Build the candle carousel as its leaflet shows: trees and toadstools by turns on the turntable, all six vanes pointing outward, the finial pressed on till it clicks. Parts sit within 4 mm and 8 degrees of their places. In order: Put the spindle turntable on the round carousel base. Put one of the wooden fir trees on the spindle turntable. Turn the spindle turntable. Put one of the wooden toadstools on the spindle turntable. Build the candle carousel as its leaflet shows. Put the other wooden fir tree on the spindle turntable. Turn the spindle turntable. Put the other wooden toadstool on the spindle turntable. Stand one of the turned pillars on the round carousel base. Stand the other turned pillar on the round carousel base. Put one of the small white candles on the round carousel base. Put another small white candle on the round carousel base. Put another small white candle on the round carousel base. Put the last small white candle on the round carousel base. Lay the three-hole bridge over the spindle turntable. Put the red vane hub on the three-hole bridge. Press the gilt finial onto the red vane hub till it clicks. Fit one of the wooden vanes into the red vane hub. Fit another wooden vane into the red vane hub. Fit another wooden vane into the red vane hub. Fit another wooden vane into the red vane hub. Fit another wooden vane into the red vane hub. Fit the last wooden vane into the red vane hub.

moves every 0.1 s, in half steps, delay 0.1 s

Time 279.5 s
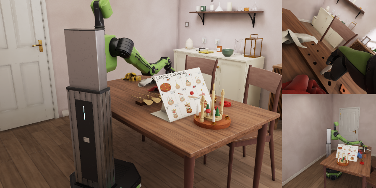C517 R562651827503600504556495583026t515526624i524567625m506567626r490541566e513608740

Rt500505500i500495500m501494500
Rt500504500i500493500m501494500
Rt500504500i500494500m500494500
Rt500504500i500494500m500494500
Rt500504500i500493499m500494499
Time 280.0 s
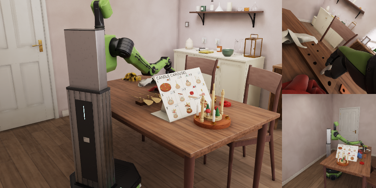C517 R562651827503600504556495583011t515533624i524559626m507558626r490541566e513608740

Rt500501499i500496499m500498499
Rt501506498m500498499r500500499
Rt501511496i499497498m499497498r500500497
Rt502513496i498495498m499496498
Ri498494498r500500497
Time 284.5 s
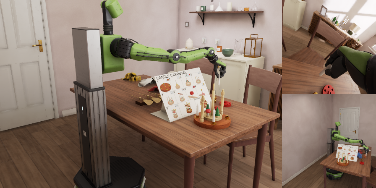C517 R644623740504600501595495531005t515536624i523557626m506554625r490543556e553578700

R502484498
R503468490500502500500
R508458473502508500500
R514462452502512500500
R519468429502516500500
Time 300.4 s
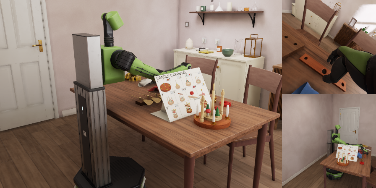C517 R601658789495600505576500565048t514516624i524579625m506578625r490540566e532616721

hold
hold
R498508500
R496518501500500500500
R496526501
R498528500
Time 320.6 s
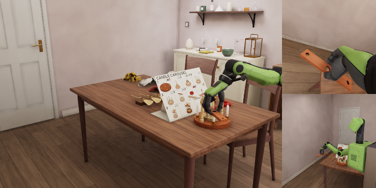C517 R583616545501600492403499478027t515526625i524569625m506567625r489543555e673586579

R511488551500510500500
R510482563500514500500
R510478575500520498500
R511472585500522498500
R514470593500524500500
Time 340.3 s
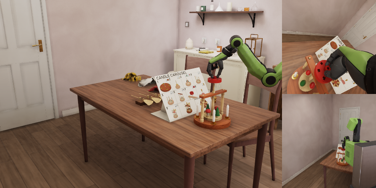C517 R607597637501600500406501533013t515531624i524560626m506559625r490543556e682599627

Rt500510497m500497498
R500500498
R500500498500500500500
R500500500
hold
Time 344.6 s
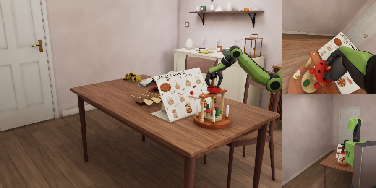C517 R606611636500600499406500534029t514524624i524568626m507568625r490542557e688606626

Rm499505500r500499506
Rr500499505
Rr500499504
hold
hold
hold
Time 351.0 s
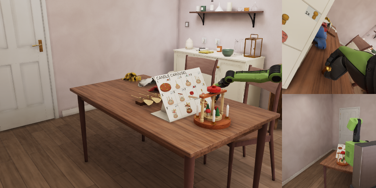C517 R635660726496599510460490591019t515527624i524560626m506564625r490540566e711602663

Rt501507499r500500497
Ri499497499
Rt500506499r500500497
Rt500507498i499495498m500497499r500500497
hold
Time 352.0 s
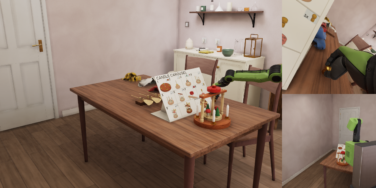C517 R635657726496599510461490592017t515530624i524561626m506562625r490541559e711602663

R490446473500504500500
R484440456500500500500
R478438438500494500500r500500499
R472438425500488500500t501508498i500495498m500496499
R469436419500486498500t501509498i499494498r500501499
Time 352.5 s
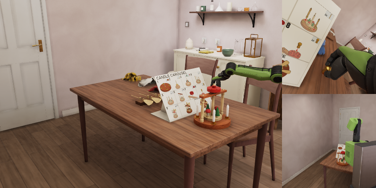C517 R632642715496599510461489591017t515530624i524561626m506562625r490542558e714603663

R467436418498482498500t501510497r500501499
R465436418498480500500m500496498
R467436418498480500500
R469434417500478500500
R471436417500476498500
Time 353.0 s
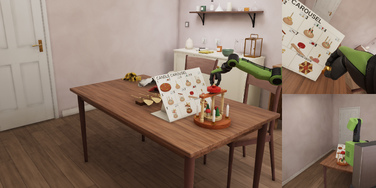C517 R624625694494599509446489584016t515530624i524561625m506562625r490543556e710605658

R471436417500474498500
R470438415500474500500
R470440413498472500500t500507499i500496499m500497499
R472444411498470500500
R472448409500468500500
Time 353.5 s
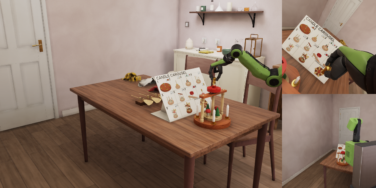C517 R616607669492599507425489566016t514530624i524560625m506562625r490543556e698605647

R471452407500468498500t501507498
R471458407498468498500
R472466409498468500500
R475476417500470500500
R481486430500476500500
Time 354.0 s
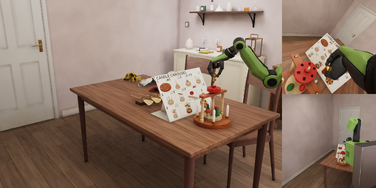C517 R610597647491599505411490543016t515530624i524560625m506562625r490543556e689603636

R484494444498480500500
R488500457498486500500
R492502473500490500500
R496500488500496500500
hold
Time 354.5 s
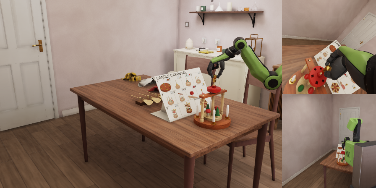C517 R607596636491600504405490530016t515530624i524560625m506562625r490543556e686603627

R500500498
hold
hold
R500500500
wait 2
Rt502513496i499494498m500495498r500499501
R499504496502496500500t503521493i498490496m499491496
R499506496t503524492i497488496m499489496
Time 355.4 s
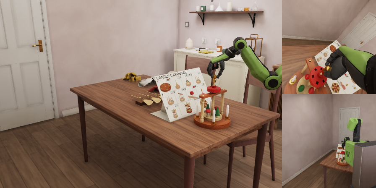C517 R607596636491600503405490530016t515530624i524560625m506562625r490542557e686603626

R500508498t503523492r500501499
R500506500m500490496
R500506500
R500506500
R500510500
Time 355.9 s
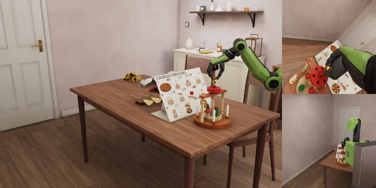C517 R607598635491599504405490529015t515531624i523560626m506562625r490543556e686604626

R502510500
R502510500
R500510500
R500512500
R500510498
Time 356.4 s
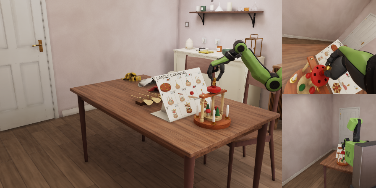C517 R607601635491599504405490529015t515531624i523560626m506562625r490543556e688605626

R500514498t502524491i498487495m500489495
R500518500t503527489i498485494m500487494
R500520500t503530487i497484493m500486493
R500524500t504531487i497483493m500485493
R498528500
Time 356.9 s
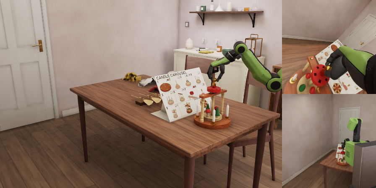C517 R607601635490599504405489529014t515532624i524560625m506562625r490543556e688606626

R498532500
R498536500
hold
R498536502
hold
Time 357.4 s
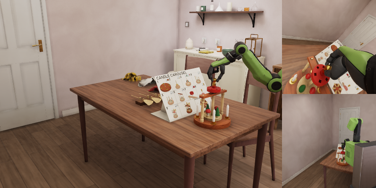C517 R607602635488599504405487529014t515532624i525560625m507562624r490543556e689607626

hold
R498536500499498494500
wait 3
R498520502
R498508502499500494500
R496506503
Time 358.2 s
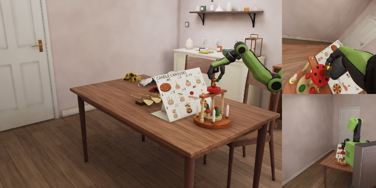C517 R607602635489599504405488528014t515532624i525560625m507562624r490543556e689606626

R498506500
hold
hold
hold
R498502500
hold
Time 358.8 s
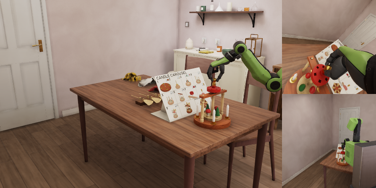C517 R607601635490599504405490528014t515532624i525560625m507562625r490543556e688606626

hold
hold
R500500500
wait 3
Rt504530487i496485494m499486493
Rt502515495i498493497m499493497
Rt500499500i501500500m500499500
Rt500498500i500501500m500501500
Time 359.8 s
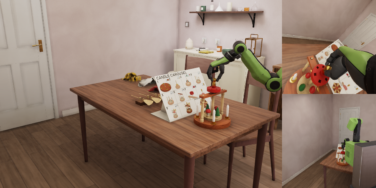C517 R607601635491600504405490528014t515532624i525561625m507562625r490543556e688605626

Rt500497500i500502500m501503500
Rt500497500i500504500m500504500
Rt500492500i500510500m500509500r500499503
Rt500492500i499510500r500499505
Rr500499505
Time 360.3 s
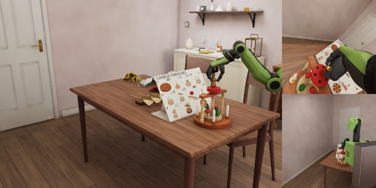C517 R607601635491599504405490528026t515526624i525566625m507568625r490543557e688605626

Rr500499505
Ri499501500r500499504
R500494500r500499504
R500486500r500499502
R502474500
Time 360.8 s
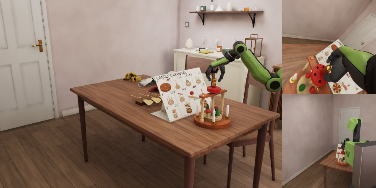C517 R607601635491599504405490528038t515520624i524573625m507573625r490541565e688605626

R502466500
R500470500
hold
hold
hold
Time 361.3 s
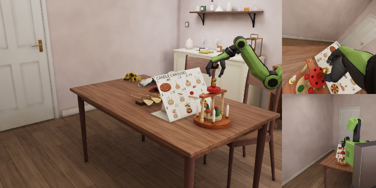C517 R607595635491599504405490528038t515520624i524573625m507573625r490540566e685602626

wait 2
Rt500496501i500506501m499503500r500500502
Rt500486502i499516502m499511502r500498515
Rt500475501i498522501m499523502r498510540
Rt501474498i498521499m498526500r496549552
Rt501482497i498516497m498521498r496565536
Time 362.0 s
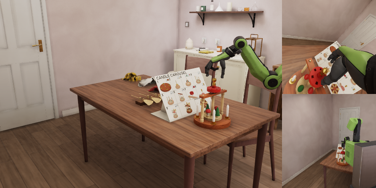C517 R607595635491599504405490528077t514500626i522594627m506591627r489543598e685602626

Rr500552512
Rt500497499r501520499
Rr501507498
Rt508507502i501501500m500511498r499511497
Rt506516502i501495501m500514496r498514495
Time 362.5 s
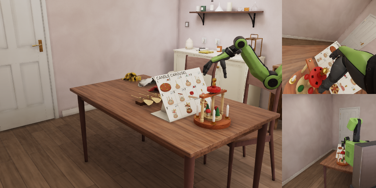C517 R607595635491599504405490528096t516488623i521606624m504607625r487605622e685602626

Rt504528503i501486504m501514495r497514494
Rt500529501i501486503m501514494r498513493
Rt501525499i500485502m500514493r498513493
Ri500486501m500513492r499513492
Ri499485500m500511493r499512491
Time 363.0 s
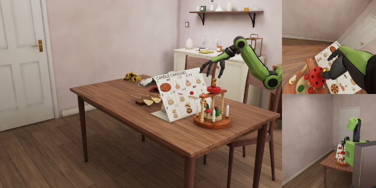C517 R607595635491599504405490528066t522527625i522583629m504634615r484631610e685602626

Ri500489500m500508496r499511490
Ri500493499m500505498r499510491
Ri500495499m500504498r499506494
Rm500505497
Ri500496499m500505497
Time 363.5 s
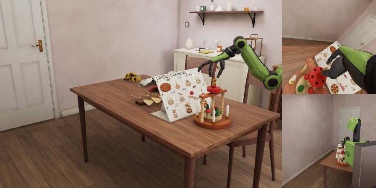C517 R607595635491599504405490528062t522529625i521569628m504645609r482644598e685602626

Ri500496499m500505497
R499500496i500498499m500503497
R494506485496498497500i500499499m500504496
R490512471493496493500i500498499
R488520459491494491500
R492528457491494491500m500502499
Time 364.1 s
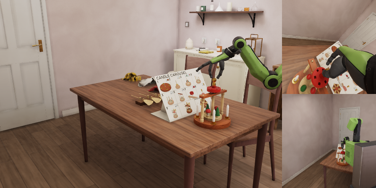C517 R606596632493600502404493527064t522529625i521565626m504652603r482644598e684601624

R500534468493496493500
R506532481
R505520491m500502498
Rm500503497
hold
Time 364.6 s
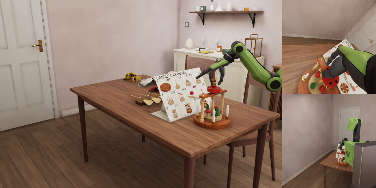C517 R606604625498600497403499524065t522529625i521564626m504654601r482644598e685604620

Rt499499500
Rm500498502 B500500501
B503500506
B508500515
Rt500499500m500499501 B514500525
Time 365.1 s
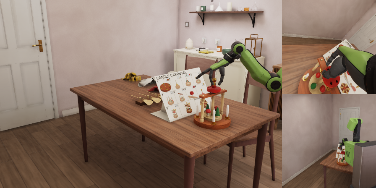C517 R605603623498600497403499523065t522529625i521564626m504654601r482644598e682604618

B519501534
R496502499500498498500 B524501544
B528501552
R500500498 B532502558
R500500498500500500500t500501500 B536502566
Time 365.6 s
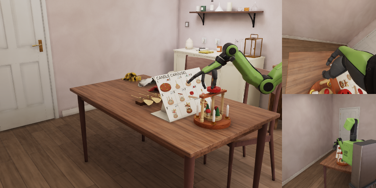C517 R588603602499600497400500510066t521528625i521564626m504653602r482644598e666604608

B539502571
B541503576
R500500498 B542503580
B543503581
R502500498 B544504581
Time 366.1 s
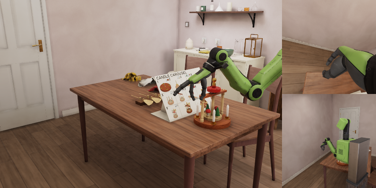C517 R561603547500600496402500480065t522529625i521564626m504653602r482644598e632604572

B544504582
B543503578
B541503574
R502498500 B539503571
B536503567
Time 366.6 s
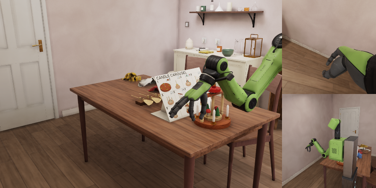C517 R552604493501600497411500454065t522529625i521564626m504653602r482644598e616604541

B533502559
B528502551
B524502543
R503498504 B519501535
B513501524
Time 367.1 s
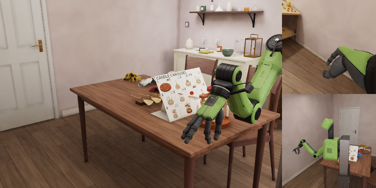C517 R556604447502600497424500435065t522529625i521564626m504653602r482644598e607604507

B508501516
R501498504
R501498504 B503501501
B505501497
B510501493
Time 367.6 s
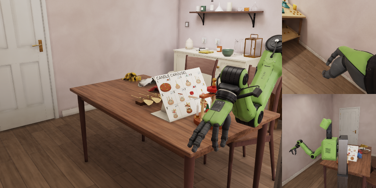C517 R558603441502600497426500433065t522529625i521564626m504653602r482644598e606604503

B515501489
B519500484
B522500480
B526500477
R498500500 B531500474
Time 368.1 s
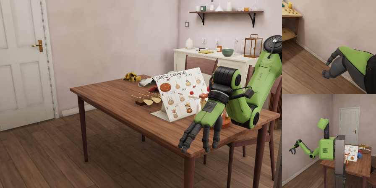C517 R549603439502600497424500435065t522529625i521564626m504653602r482644598e600604499

B535499469
B538499466
B542499464
R500500502 B545498462
R500500500500500500500 B549498459
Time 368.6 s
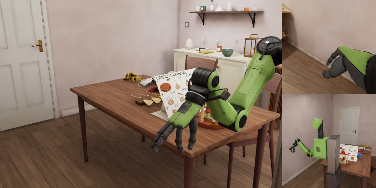C517 R526603438501600497417499444065t522529625i521564626m504653602r482644598e580604493

B552497459
B555497457
B558497456
B561497455
B563496454
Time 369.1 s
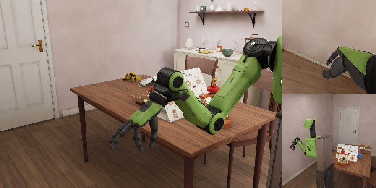C517 R497603443501600497410499455065t522529625i521564626m504653602r482644598e561604489

B565496452
B568496452
B570496452
B571496451
B573496450
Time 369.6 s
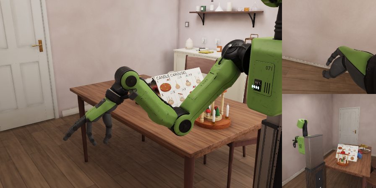C517 R460603454500600497404499472065t522529625i521564626m504653602r482644598e530604488

R500500502 B574495449
B575495448
B576495449
B577496450
B577496448
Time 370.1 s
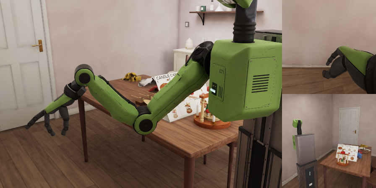C517 R417603476500600497400499494065t522529625i521564626m504653602r482644598e490604495

B577495446
B577495445
B577496448
B577496449
B576496447
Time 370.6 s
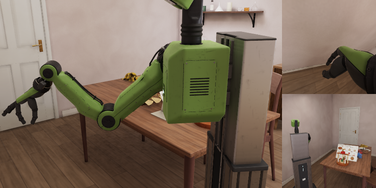C517 R385603501499600497401500512065t522529625i521564626m504653602r482644598e463604505

R500500502 B574496448
B573496449
B572496450
B571496451
B569496454
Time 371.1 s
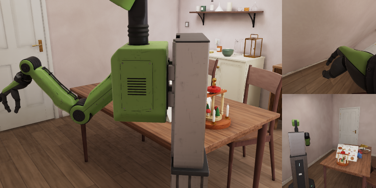C517 R354603538499600497406500534065t522529625i521564626m504653602r482644598e429604527

B567497456
B565497457
B562497458
B560497460
B557498463
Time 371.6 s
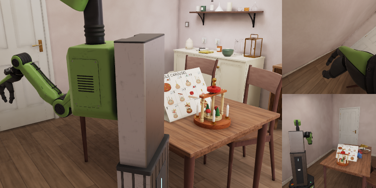C517 R337604568498600498412500548065t522529625i521564626m504653602r482644598e412604543

R500500500 B554498466
B551498467
B548498469
B545499472
B541499475
